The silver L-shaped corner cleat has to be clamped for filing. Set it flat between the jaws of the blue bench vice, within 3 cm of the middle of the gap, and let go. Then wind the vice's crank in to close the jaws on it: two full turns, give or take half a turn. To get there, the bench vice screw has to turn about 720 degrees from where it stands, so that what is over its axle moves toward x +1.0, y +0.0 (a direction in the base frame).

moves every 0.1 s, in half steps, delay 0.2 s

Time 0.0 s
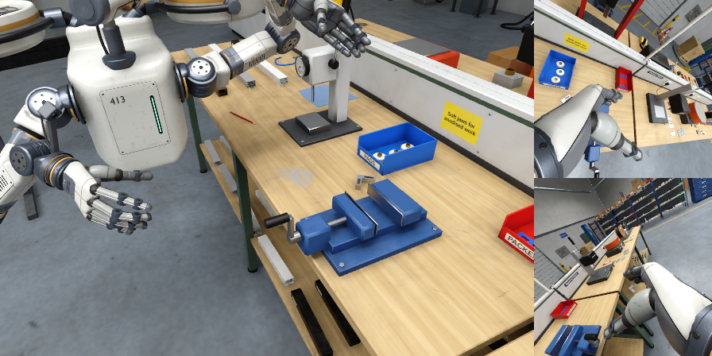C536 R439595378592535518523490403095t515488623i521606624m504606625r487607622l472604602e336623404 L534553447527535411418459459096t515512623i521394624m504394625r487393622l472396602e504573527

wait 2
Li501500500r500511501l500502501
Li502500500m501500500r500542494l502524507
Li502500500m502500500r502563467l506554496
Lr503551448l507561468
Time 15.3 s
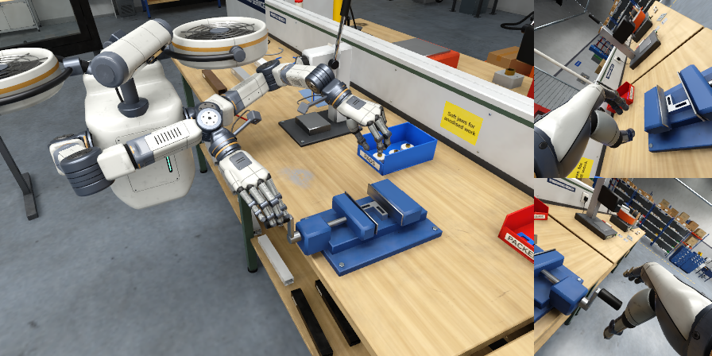C536 R491629406529594483552469420095t515488623i521606624m504606625r487607622l472604602e403600404 L559626457540591487442536573035t515478625i524428625m507428625r490460566l478461560e495607539

L500502500
R501506498t500508501i500493501m500492500r500492500l500494503
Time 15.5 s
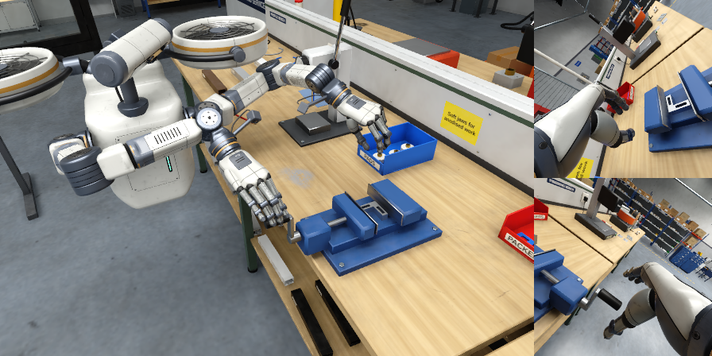C536 R491630406529594483552469420095t515488623i521606624m504606625r487607622l472604602e403599404 L559626457540591487442536573035t515478625i524428625m507428625r490460566l478461560e495607539

R504520495t500512501i500488501m500488500r500488500l500491505e499496502
R509536490t500513501i500486501m500488500r500488500e499498502
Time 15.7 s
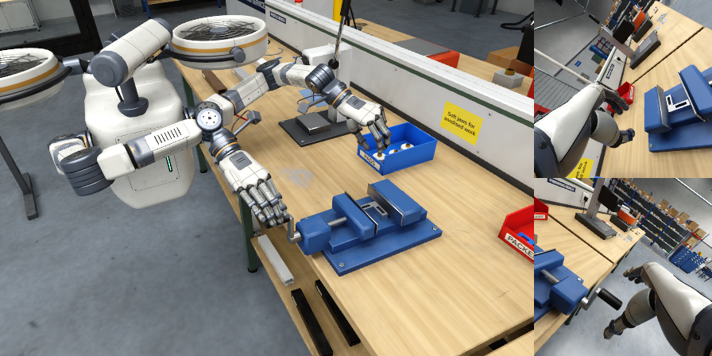C536 R492630406529594483552469420095t515488623i521605624m504606625r487606622l472604602e403599404 L559626457540591487442536573035t515478625i524428625m507428625r490460566l478461560e495607539

R514550488t500512500i500489500m500488500r500488500l501494503e504512499
R517562486t500512500i500489500m500488500r500488500l501491503e509532497
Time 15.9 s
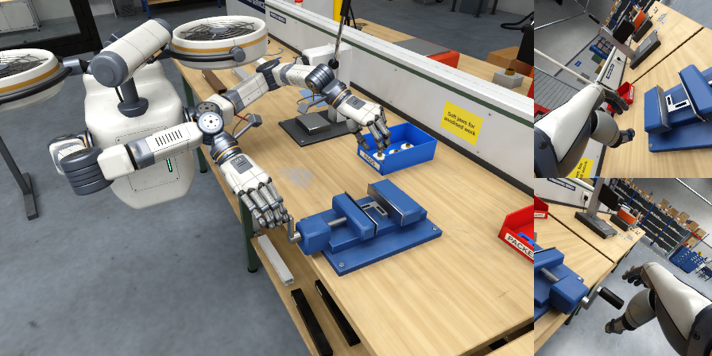C536 R492633405529594483552469420083t515497624i521596626m504597625r488597622l472598606e403599404 L559626457540591487442536573035t515478625i524428625m507428625r490460566l478461560e495607539

R517566486t500512500i500489500m500488500r500488500l501490502e512546495
R518562489t500511500i500489500m500488500r500489500l500489501
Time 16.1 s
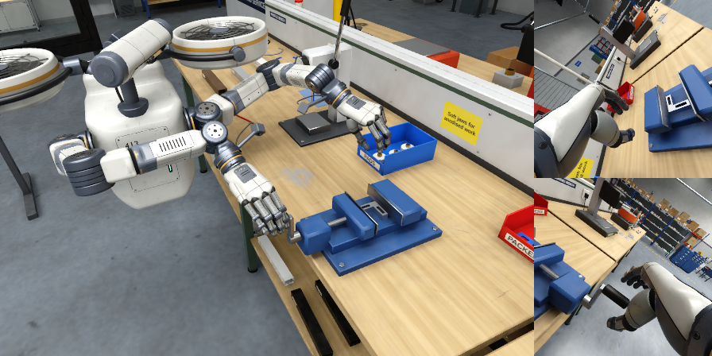C536 R494638404528594483552470420069t515504624i521589626m504590625r488590622l472594607e404600404 L559626457540591487442536573035t515478625i524428625m507428625r490460566l478461560e495607539

R515548492i500497500m500499500r500495500
R511536493t500499500i500498500m500499500
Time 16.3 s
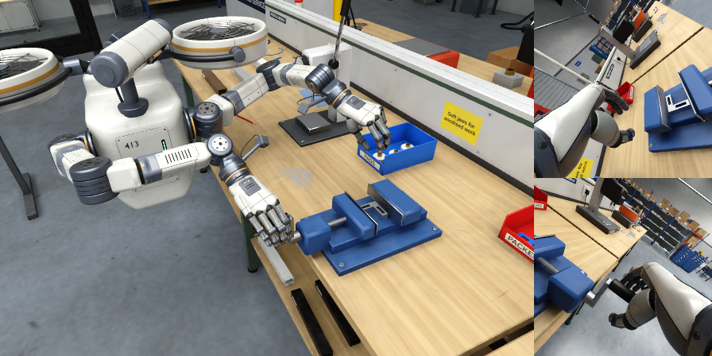C536 R496646402528594483552470420054t515512624i521581626m504582625r488582622l473586609e405605404 L559626457540591487442536573035t515478625i524428625m507428625r490460566l478461560e495607539

R507524496t500502500i500497500m500498500r500498500l500497500
R505516497t501517497i500488498m500492499
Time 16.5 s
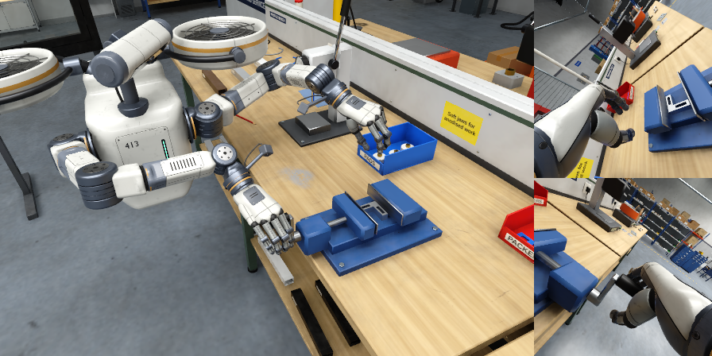C536 R497650401528594483552470420047t515516624i521578626m504580625r488579622l473582609e406608404 L559626457540591487442536573035t515478625i524428625m507428625r490460566l478461560e495607539

R502508499t500501500i500499500m500499500
Rt500498500i500502500m500499500
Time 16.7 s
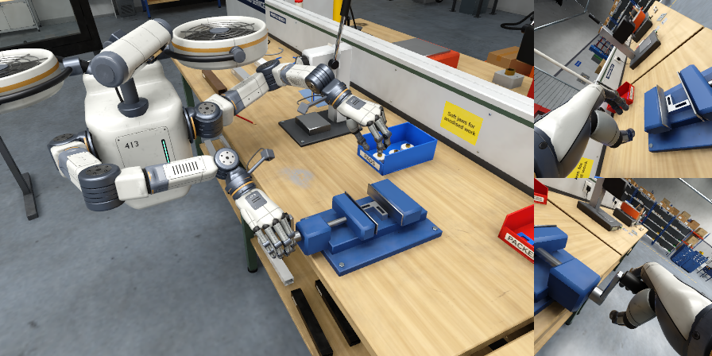C536 R498653401528594483552470420046t515516624i521576626m504578625r488578622l473580609e407610404 L559626457540591487442536573035t515478625i524428625m507428625r490460566l478461560e495607539

hold
hold
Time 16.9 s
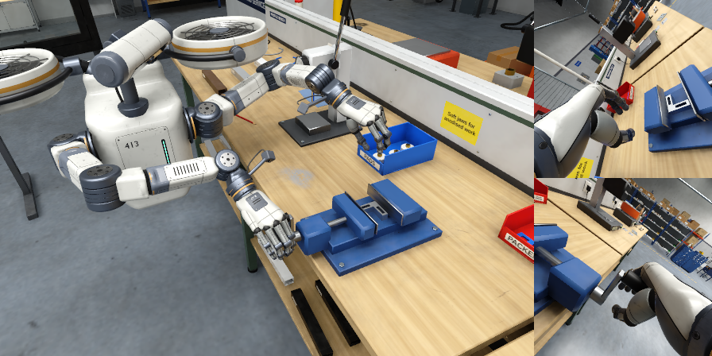C536 R498653401528594482552469420033t516525623i521571625m504575625r488577622l473579609e407610404 L559626457540591487442536573035t515478625i524428625m507428625r490460566l478461560e495607539

Rt501510500i500489500m500490500r500490500l500489500
Ri501488499m500488499r499487499l499484500
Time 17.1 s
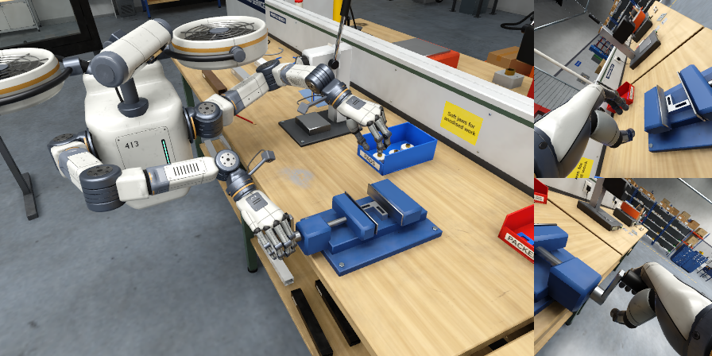C536 R498654401529594482552469420042t515518624i521576625m504576625r488577622l473579609e407610404 L559626457540591487442536573035t515478625i524428625m507428625r490460566l478461560e495607539

Ri501483496m500484494r500483495l500484499
Ri500483494m501484493r501484494l502485497
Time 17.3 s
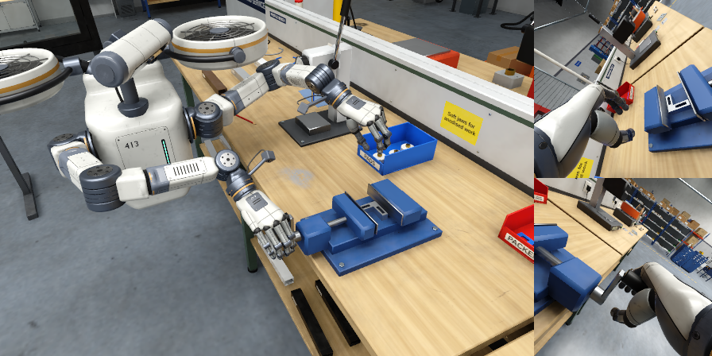C536 R498654401529594483552469420032t516523624i521570626m504571625r488571622l472573609e407610404 L559626457540591487442536573035t515478625i524428625m507428625r490460566l478461560e495607539

Ri499484493m501485492r501485493l504486496
Ri498485492m501486491r502486492l505487495
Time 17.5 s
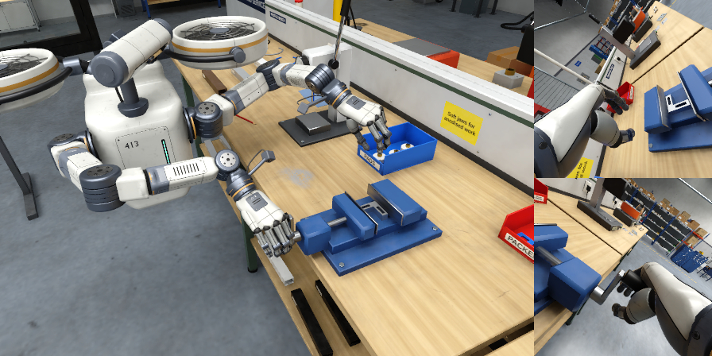C536 R498654401529594483552469420017t516528624i522560623m504561622r487561619l472562609e407610404 L559626457540591487442536573035t515478625i524428625m507428625r490460566l478461560e495607539

Ri498486491m500487490r502486491l505488494
Ri499487490m500488489r502487490l504491494
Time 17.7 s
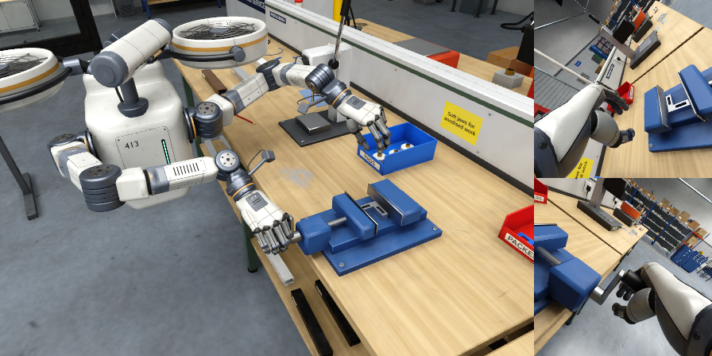C536 R498653401529594482552469420006t516528624i521549618m505551617r488551614l475553606e407610404 L559626457540591487442536573035t515478625i524428625m507428625r490460566l478461560e495607539

Ri499491492m500489488r501491492l502494495
Ri500495494m501490488l502496496
